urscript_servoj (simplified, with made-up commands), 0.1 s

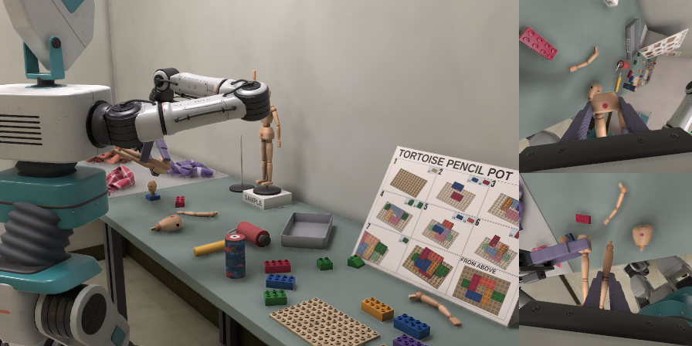R joints 106 62 -86 136 -74 71 140, 335 -114 216, 13 42 -90, -88 -37 -30, 15. L joints 69 2 -57 56 -70 96 -146, 425 -114 168, -56 -61 -56, -6 -65 76, 59. Torso joints 296. Base. Camera -1119 -974 576, 92 31 -24, 32 -95 -1
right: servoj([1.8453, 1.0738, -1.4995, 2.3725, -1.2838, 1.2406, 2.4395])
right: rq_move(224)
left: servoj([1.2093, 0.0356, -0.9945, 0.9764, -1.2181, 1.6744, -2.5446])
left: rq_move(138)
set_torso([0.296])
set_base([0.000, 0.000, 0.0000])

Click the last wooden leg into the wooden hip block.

right: servoj([1.8335, 0.9814, -1.4631, 2.3560, -1.3211, 1.1578, 2.4397])
right: rq_move(255)
left: rq_move(157)
set_base([0.000, 0.000, -0.0001])
